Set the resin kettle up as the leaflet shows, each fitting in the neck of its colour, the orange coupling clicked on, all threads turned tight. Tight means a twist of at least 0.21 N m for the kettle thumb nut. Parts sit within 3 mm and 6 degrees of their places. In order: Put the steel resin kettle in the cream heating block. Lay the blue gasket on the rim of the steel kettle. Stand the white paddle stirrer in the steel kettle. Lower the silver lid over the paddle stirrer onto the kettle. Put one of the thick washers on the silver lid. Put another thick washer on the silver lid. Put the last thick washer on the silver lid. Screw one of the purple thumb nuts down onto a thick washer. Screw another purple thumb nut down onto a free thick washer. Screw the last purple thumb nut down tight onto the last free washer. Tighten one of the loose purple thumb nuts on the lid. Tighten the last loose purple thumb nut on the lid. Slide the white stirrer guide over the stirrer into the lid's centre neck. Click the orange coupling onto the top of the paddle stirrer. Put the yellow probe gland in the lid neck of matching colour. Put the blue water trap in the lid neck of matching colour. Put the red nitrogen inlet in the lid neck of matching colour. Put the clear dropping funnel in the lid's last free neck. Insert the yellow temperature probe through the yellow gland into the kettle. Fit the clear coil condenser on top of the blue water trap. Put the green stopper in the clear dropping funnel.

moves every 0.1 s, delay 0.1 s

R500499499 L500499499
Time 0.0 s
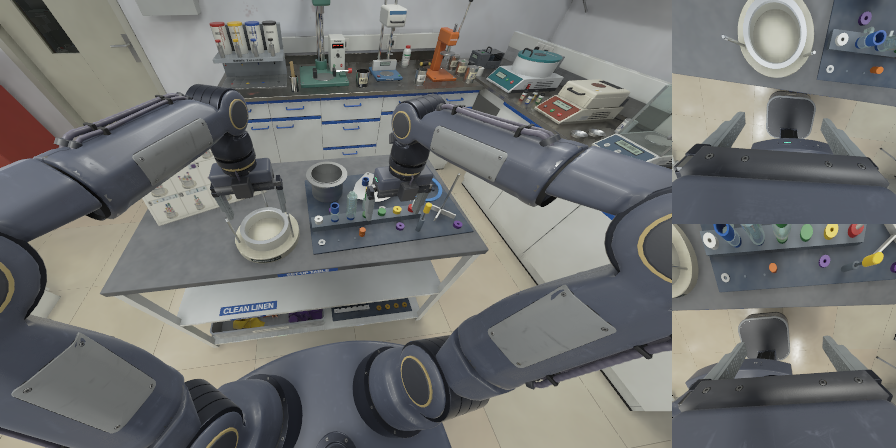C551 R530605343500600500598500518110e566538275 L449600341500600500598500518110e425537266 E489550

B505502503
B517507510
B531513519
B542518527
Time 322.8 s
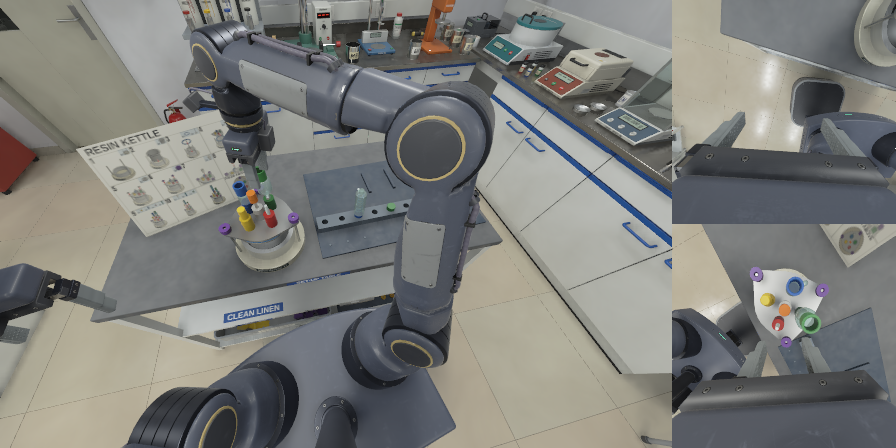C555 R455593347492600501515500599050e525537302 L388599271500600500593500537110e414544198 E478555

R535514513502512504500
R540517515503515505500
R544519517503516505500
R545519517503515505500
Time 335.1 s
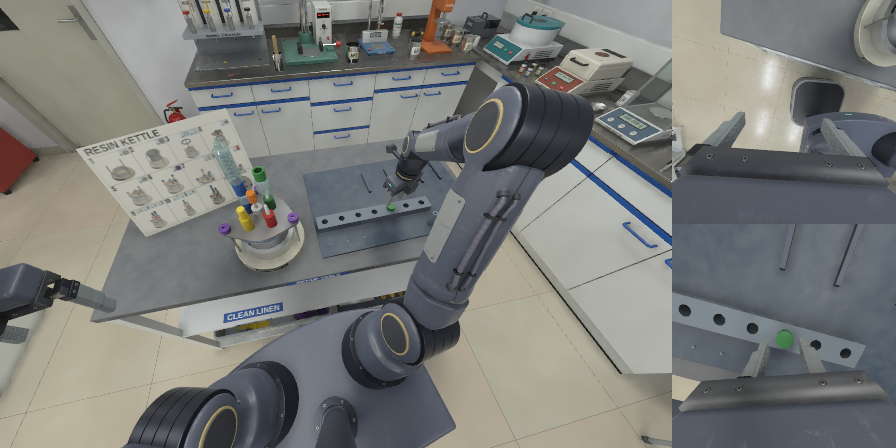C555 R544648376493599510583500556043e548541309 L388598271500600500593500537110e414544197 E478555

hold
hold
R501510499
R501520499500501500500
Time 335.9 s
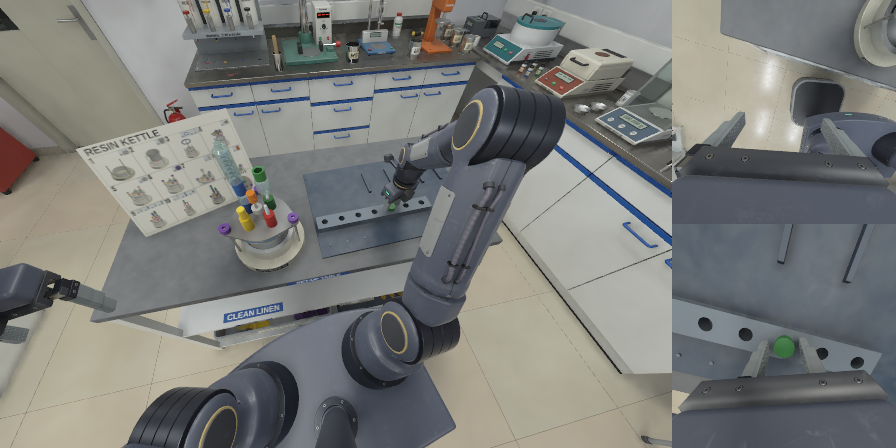C555 R544657376493599510584501555043e547544315 L388598271500600500593500537110e414544197 E478555

hold
R501500499500500499460
R501500499500500499460
R500499499500500500460
hold
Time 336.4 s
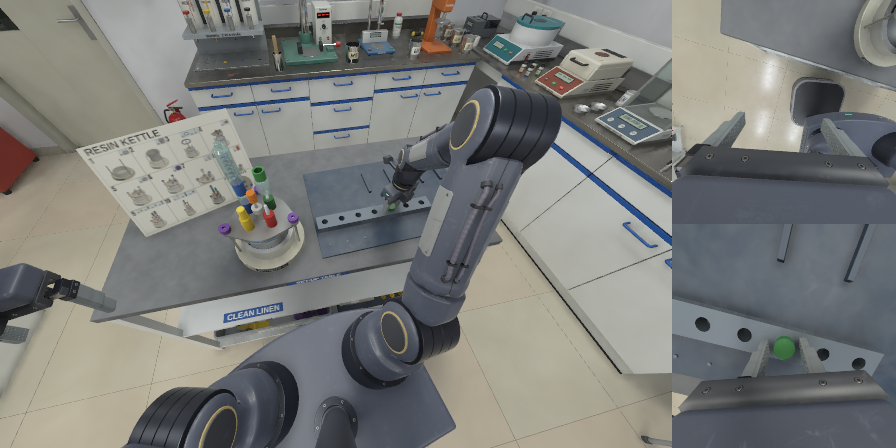C555 R544658376494599510584500555043e547544315 L388598271500600500593500537110e414544197 E478555

hold
R500500499500500500471
hold
hold
hold
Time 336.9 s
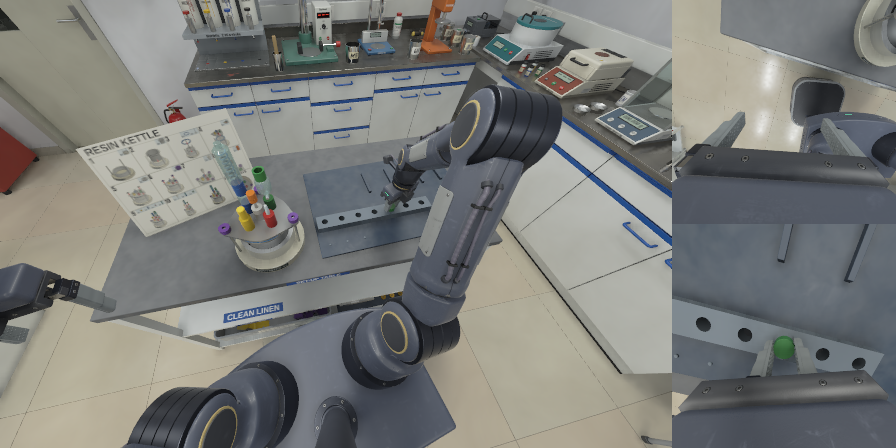C555 R544658376494599510584500555028e547544315 L388598271500600500593500537110e414544197 E478555

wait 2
R500488499
R500475499
R499467499
R496468498
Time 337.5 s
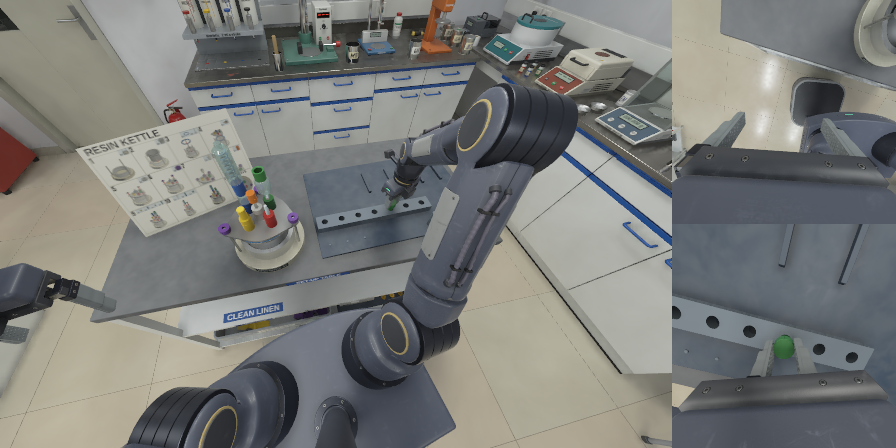C555 R543649376494599510584500555028e548541310 L388598271500600500593500537110e414544197 E478555

R486470497500498500500
R475472494500497500500
R465471492500496500500
R460470491500495500500
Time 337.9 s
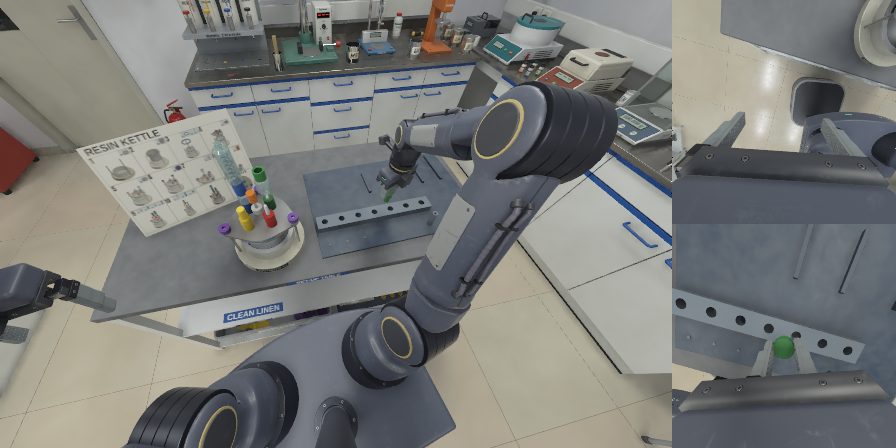C555 R534636374493599510581500558028e548538302 L388598271500600500593500537110e414544197 E478555

R456468491500495500500
R456469491500495501500
R456468491500495501500
R458469491500495500500
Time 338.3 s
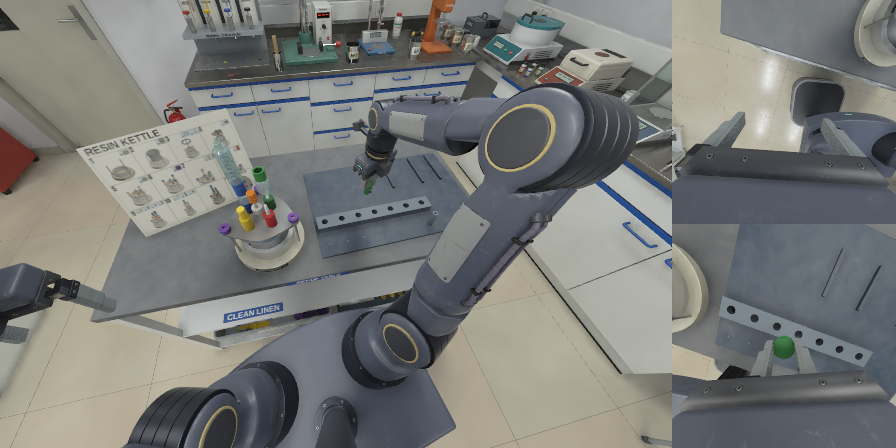C555 R515623371492599509577500564028e547536298 L388598271500600500593500537110e414544198 E478555

R457469491500495500500
R457470491500495500500
R456469491499495500500
R457469491499495501500
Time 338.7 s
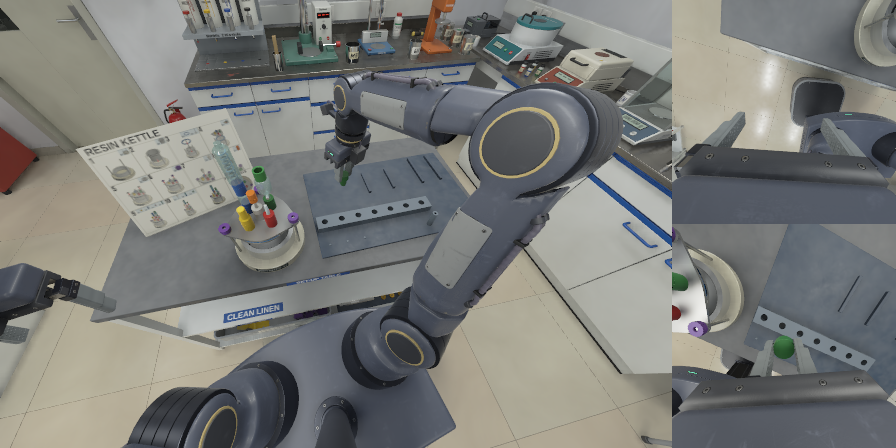C555 R496609367492599509572500570028e542536298 L388598271500600500593500537110e414544198 E478555

R457469490500495501500
R458470491501496500500
R457469491500495500500
R458470491500495500500
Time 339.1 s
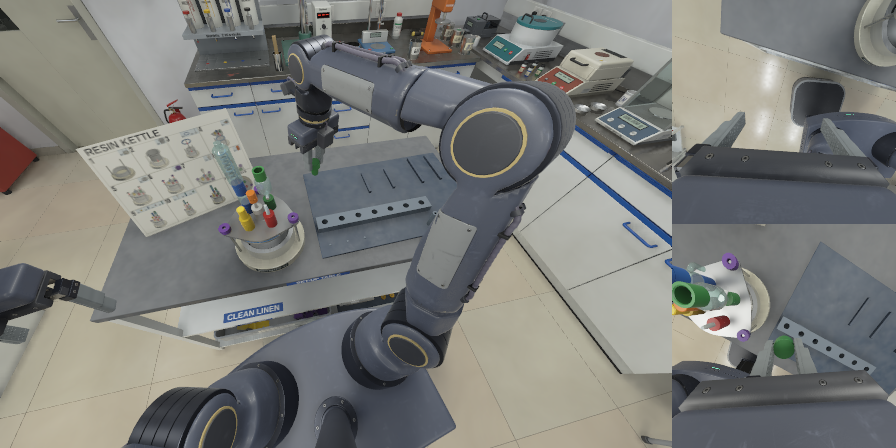C555 R477596364491599508567500575028e534536301 L388598271500600500593500537110e414544198 E478555

R458469491500495500500
R458469490500495501500e467505505
R457469490500495501500e463507505
R459470491500496500500e462510508
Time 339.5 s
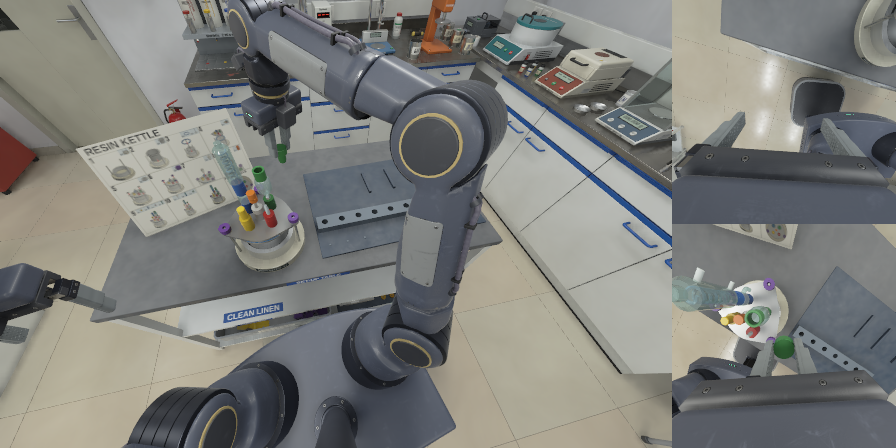C555 R458582360491599507561500579028e520538303 L388598271500600500593500537110e414544197 E478555

R465475493500496500500
R473481494
R486489496500498501500
hold
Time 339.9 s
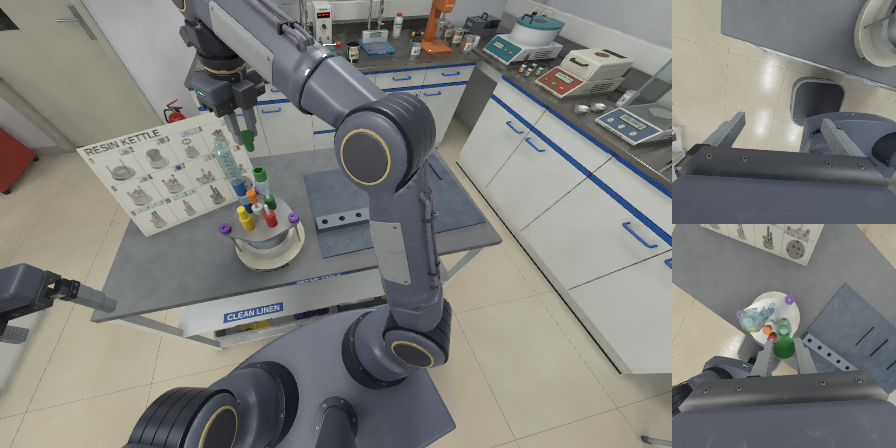C555 R446574358490599507557500582028e508542306 L388599271500600500593500537110e415544197 E478555

R502499500
hold
R502501500
R505509499
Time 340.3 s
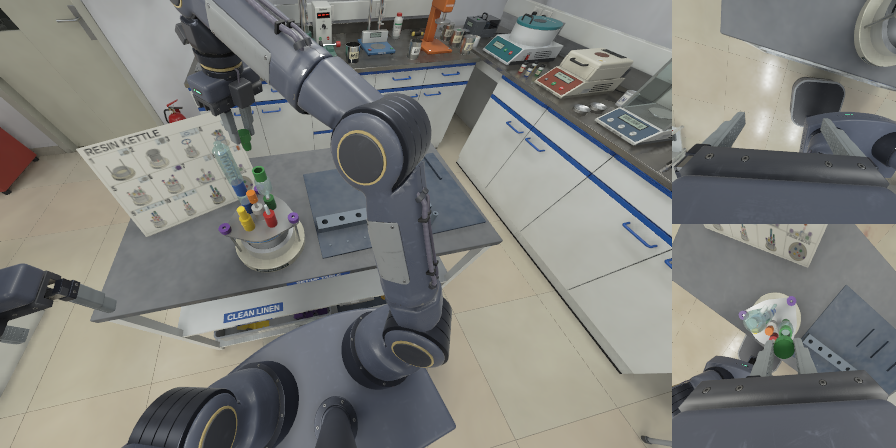C555 R446575358490599507557500582028e508542306 L388598271500600500593500537110e414544197 E478555

R508518498501500499500
R506525498
R503529499500500500500
R502523500
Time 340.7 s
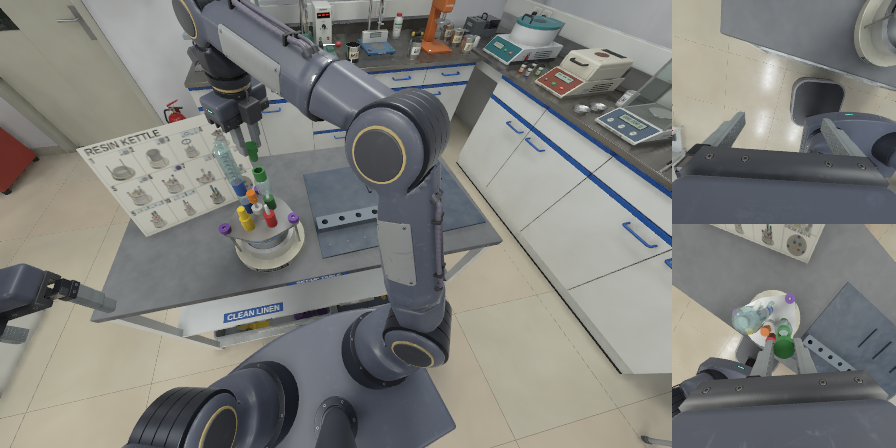C555 R447585358491599507557499582028e513540305 L388598271500600500593500537110e414544198 E478555

R501516499
R501513498
R501514499
R502514500
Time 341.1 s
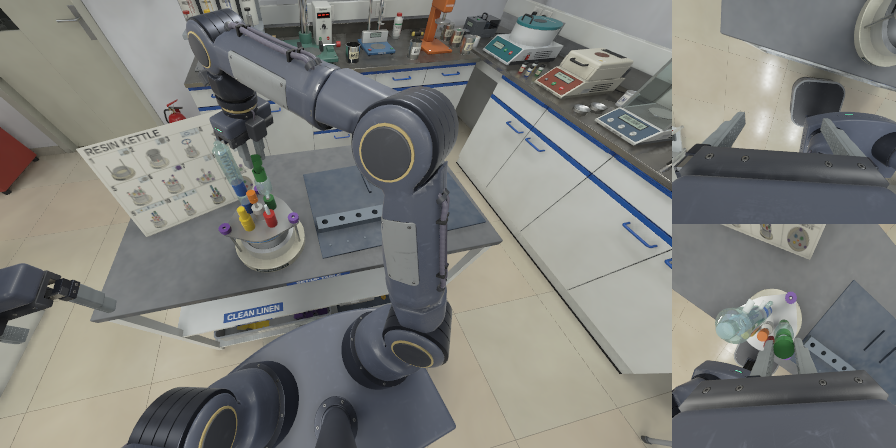C555 R447592358491599507557500582028e514540305 L388598271500600500593500537110e414544197 E478555

R502512500
R501507499
hold
hold
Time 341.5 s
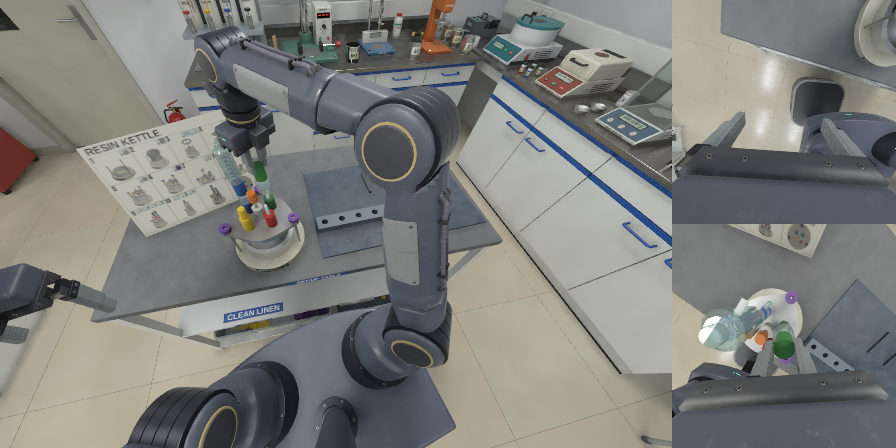C555 R447595358490599507557500582028e514540305 L388598271500600500593500537110e414544198 E478555

R502501499500500500512
hold
hold
hold
R501500500
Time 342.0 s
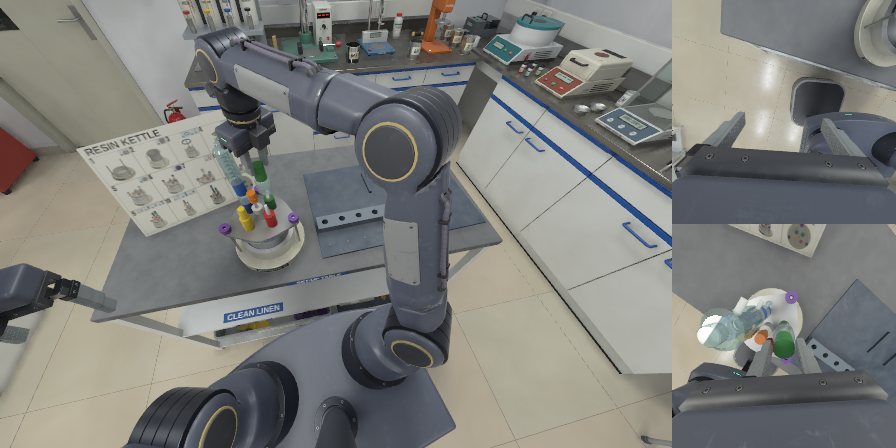C555 R448596357490599507557500582040e515540305 L388598271500600500593500537110e414544197 E478555

hold
R501499499
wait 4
R502499500
hold
hold
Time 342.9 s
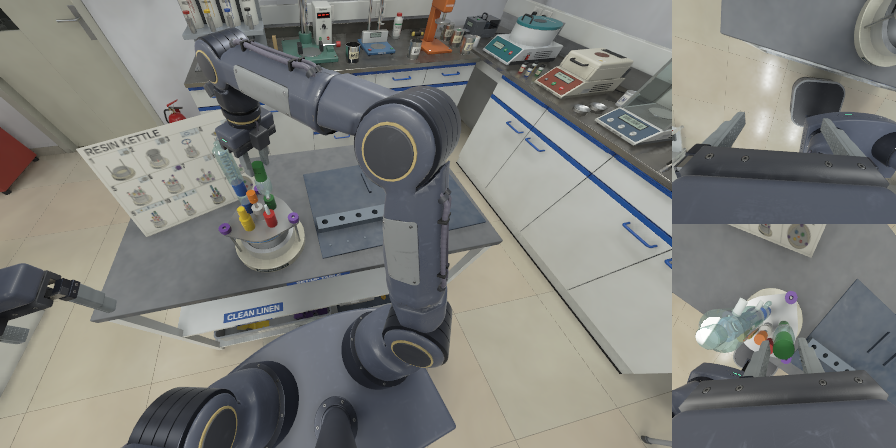C555 R448596358491599507557500582040e515540305 L388598271500600500593500537110e414544197 E478555

hold
R502487499
R503475499500500500520
R509470497
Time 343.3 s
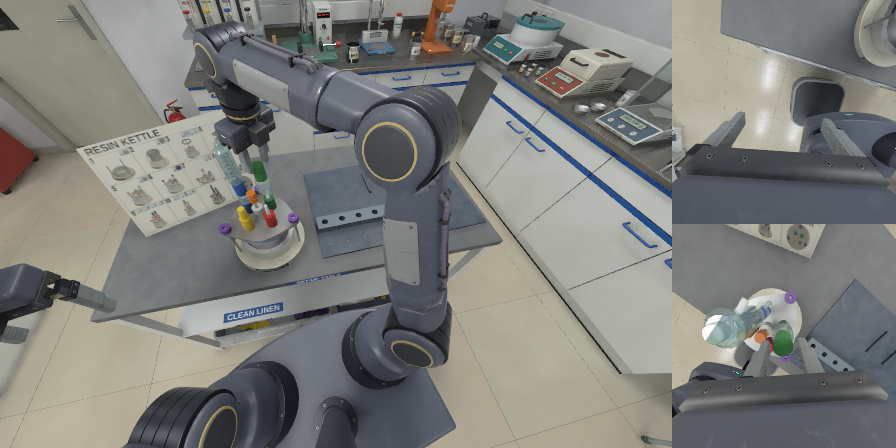C555 R448590358491599507557500582040e515540305 L388598271500600500593500537110e414544197 E478555

R517472495
R531477493
R543485491
R550488490
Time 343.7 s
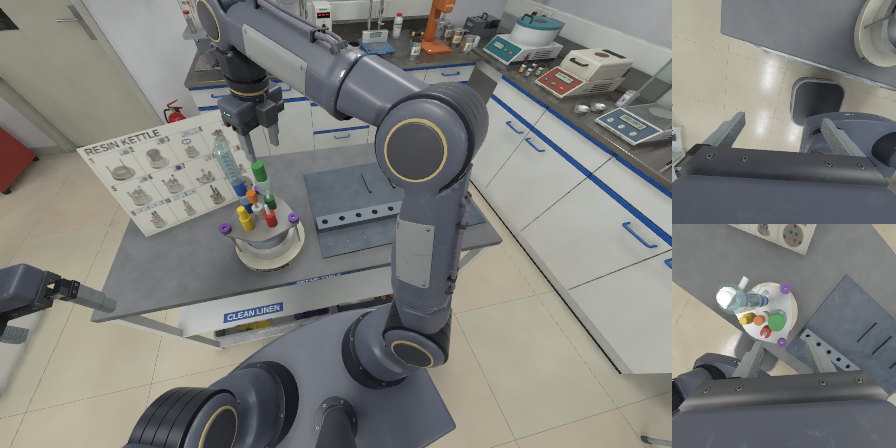C555 R460581355490599507557500582060e524536301 L388598271500600500593500537110e414544197 E478555

R551489490
R551489490
R549489490
R541490492
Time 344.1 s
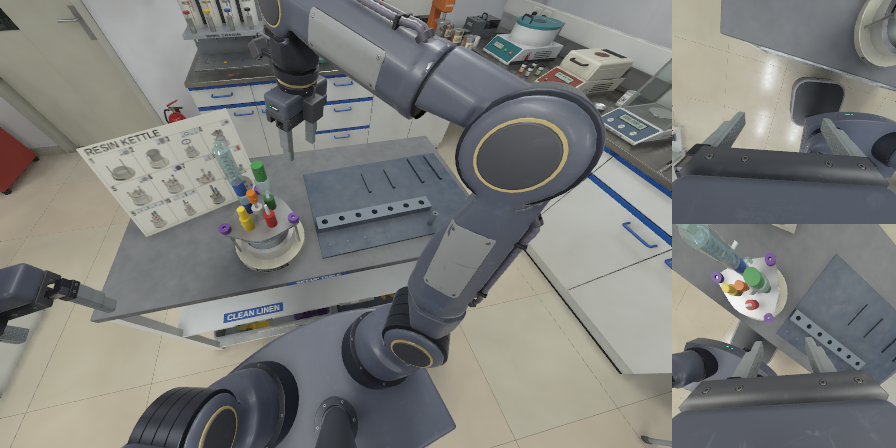C555 R481576351490599507557500582060e542534293 L388598271500600500593500537110e414544198 E478555

R531492493
R517496496
hold
hold
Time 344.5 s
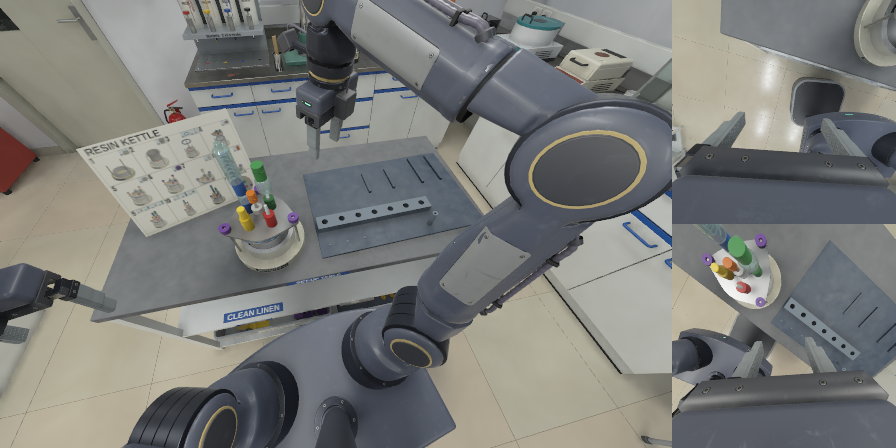C555 R489575349490599507557500582060e548534290 L388598271500600500593500537110e414544198 E478555

hold
hold
hold
hold
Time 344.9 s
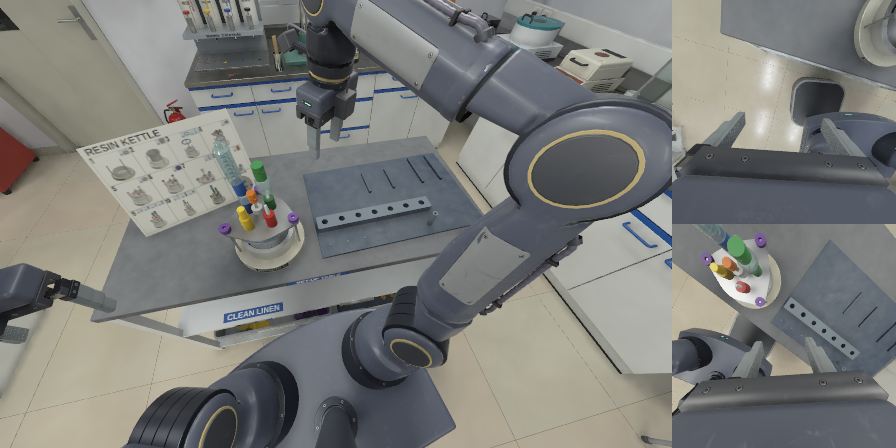C555 R489575349491599507557500582060e547534290 L388598271500600500593500537110e414544198 E478555

hold
hold
hold
hold
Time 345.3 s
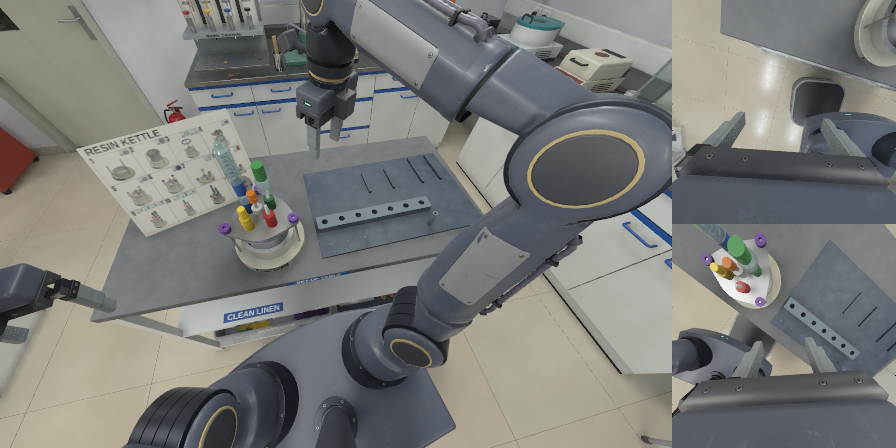C555 R489575349491599507557500582060e547534290 L388598271500600500593500537110e414544198 E478555

done
